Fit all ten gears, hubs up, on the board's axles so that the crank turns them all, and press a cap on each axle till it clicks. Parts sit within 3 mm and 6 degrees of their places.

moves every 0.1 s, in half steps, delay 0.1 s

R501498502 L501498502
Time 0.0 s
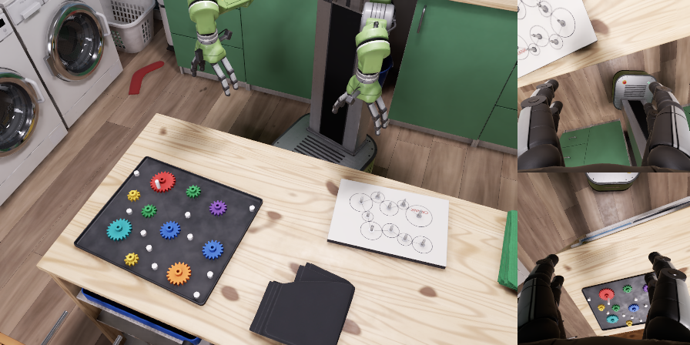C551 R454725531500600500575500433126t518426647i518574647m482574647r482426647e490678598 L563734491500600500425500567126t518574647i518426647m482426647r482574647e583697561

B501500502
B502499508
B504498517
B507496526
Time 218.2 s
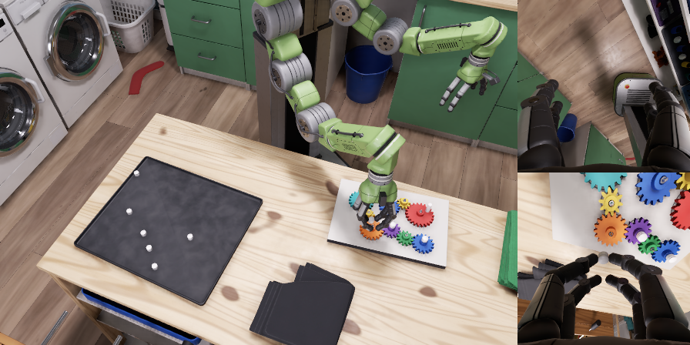C551 R565758414500597475600501504013t518485646i518515646m482510645r482489645e532734488 L662762538500600500414500450126t518574647i518426647m482426647r482574647e602726579

R579506487500488498500
R577512487500486498500
R565522489498488498500
R549530492498492498500
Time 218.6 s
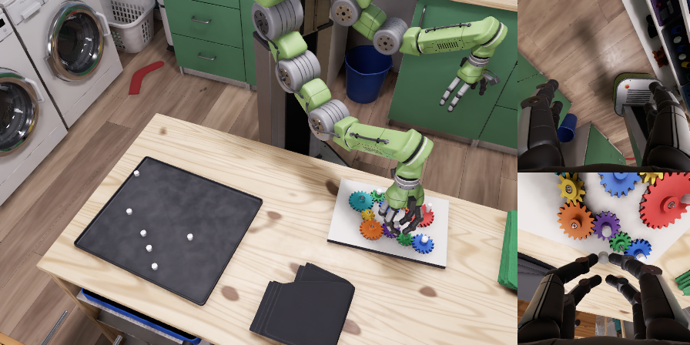C551 R582760411503597475599501513013t518485646i518515646m482510645r482489645e540729485 L662762538500600500414500450126t518574647i518426647m482426647r482574647e602726579

R528528497
R508520499
R498510500
R496504501t500501500
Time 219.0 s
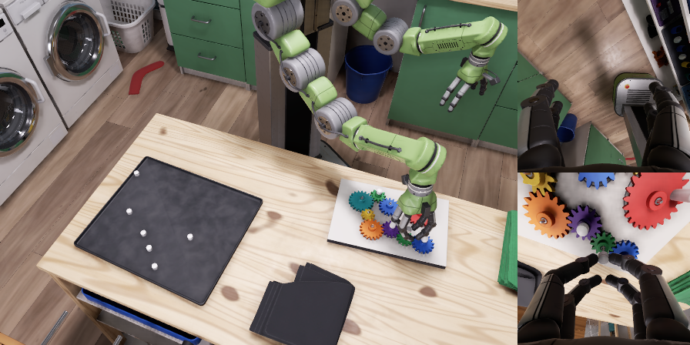C551 R590765409504597475599500516013t518485646i518515646m482510645r482489645e543727484 L662762538500600500414500450126t518574647i518426647m482426647r482574647e602726579

hold
hold
hold
hold
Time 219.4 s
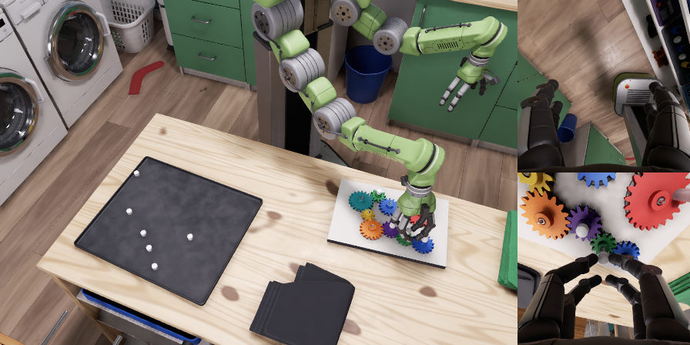C551 R590766409504597475599500516013t518485646i518514646m482510645r482489645e543728485 L662762538500600500414500450126t518574647i518426647m482426647r482574647e602726579

hold
R496498501
hold
R496498501
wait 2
R498504502
R498508502
R498512502
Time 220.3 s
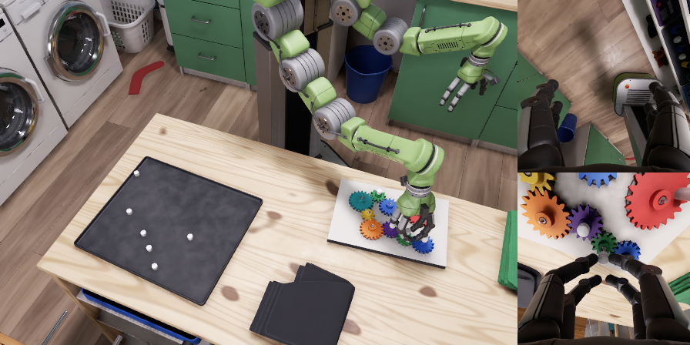C551 R589766409504597474599500516013t518485646i518514646m482510645r482489645e543728485 L662762538500600500414500450126t518574647i518426647m482426647r482574647e602726579

R498512502
R498512502
R498508502
hold
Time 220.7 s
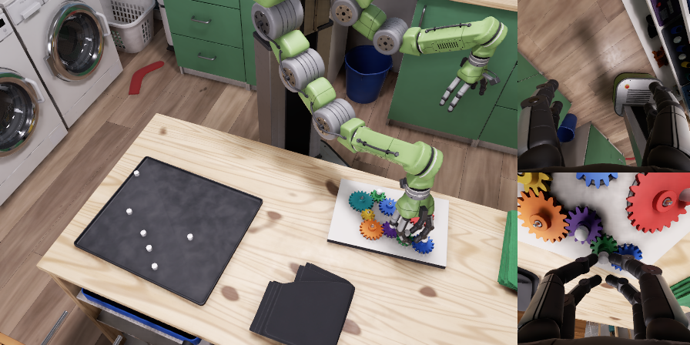C551 R589769409504597475599500516013t518485646i518514646m482510645r482489645e542729485 L662762538500600500414500450126t518574647i518426647m482426647r482574647e602726579

hold
hold
R498498498t500505498i500493497m500495498r500505498
Rt500510496i500486494m500488495r500512495
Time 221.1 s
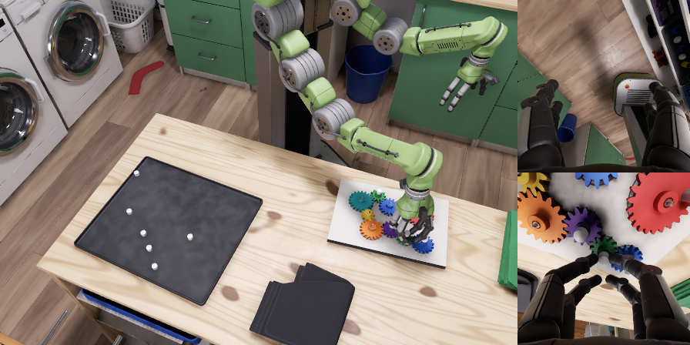C551 R589770409504597475599500516013t518485646i518515646m482510645r482489645e542729485 L662762538500600500414500450126t518574647i518426647m482426647r482574647e602726579

R498500498t500514494i500480491m500483492r500517492
R498502500
R498508500i500480492
R498514500500498500500t500516493i500476489m500483491r500518491
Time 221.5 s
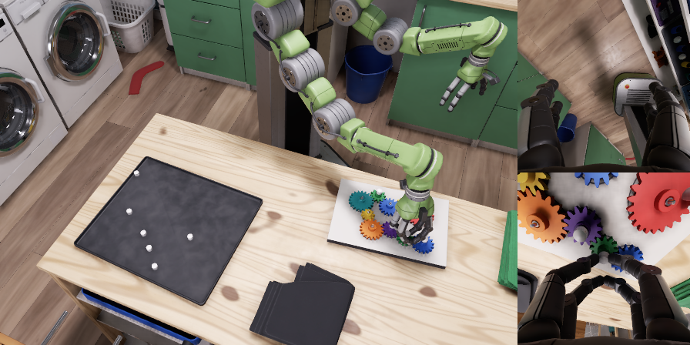C551 R589770409504597475599500516010t518488645i518513645m482505643r482494643e542729485 L662762538500600500414500450126t518574647i518426647m482426647r482574647e602726579

R496518501t500519491i500472486m500479488r500522488
R496522499t500522489i500469483m500475485r500525485
Rt500524487i500465479m500472481r500528481
Rt500526485i500463477m500469478r500531478
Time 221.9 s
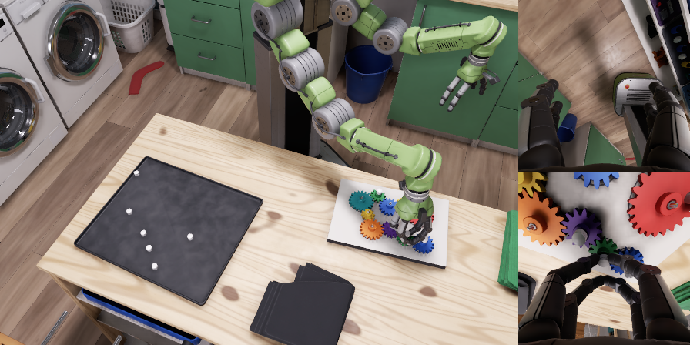C551 R590772410505597475599500517007t519489645i518512645m482505643r482495643e542729485 L662762539500600500414500450126t518574647i518426647m482426647r482574647e602726578

Rt500527484i500461474m500467476r500533476
hold
Rt499524486i500463477m500470479r500530479
R495506497t499521489i500467482m500474483r500527483
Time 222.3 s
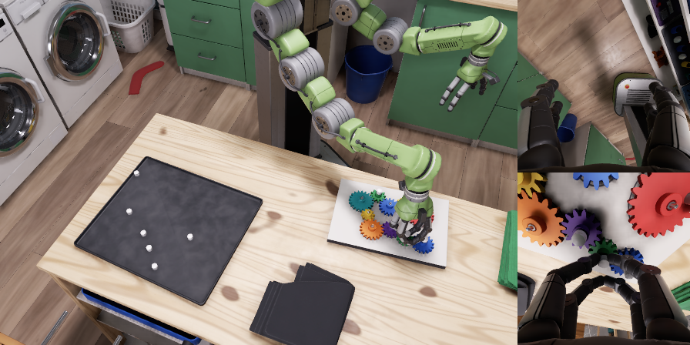C551 R590772410505597475599499517007t519489644i518512644m482504643r482495643e542729485 L662762538500600500414500450126t518574647i518426647m482426647r482574647e602726578

R495500497t499515493i500476488m500481489r500519489
R497498496t500505498i500491497m500493497r500507497
Rt500499500i500499500m500499500r500500501
Ri500501500m500501500r500499500
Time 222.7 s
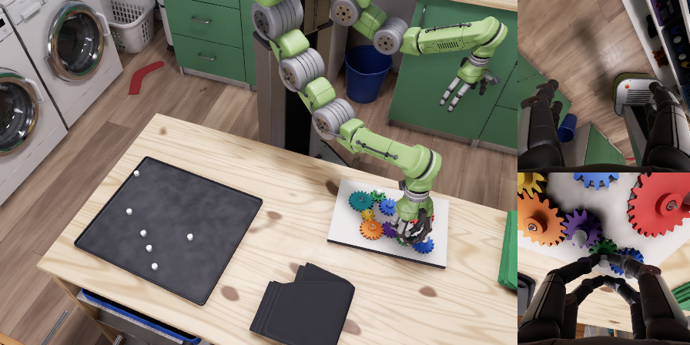C551 R590771410504597475599500517008t519488645i518512645m482505643r482494643e542729485 L662762538500600500414500450126t518574647i518426647m482426647r482574647e602726578

Rt500499499i500501499m500501499r500499499
Rt500498499i500501499m500502499r500499499
R498500498t500498500i500502500r500498500
Rt500498500
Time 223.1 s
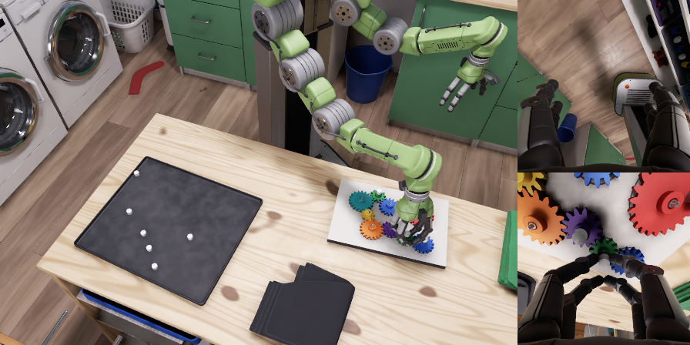C551 R589772409504597475599500517014t519486644i518515645m482507643r482492644e542729485 L662762538500600500414500450126t518574647i518426647m482426647r482574647e602726578

Rt500500501r500499500
R496490503m500503501r500497500
R498482502t500499501i500500501m500507502r500494502
R498478502m500508502r500494502
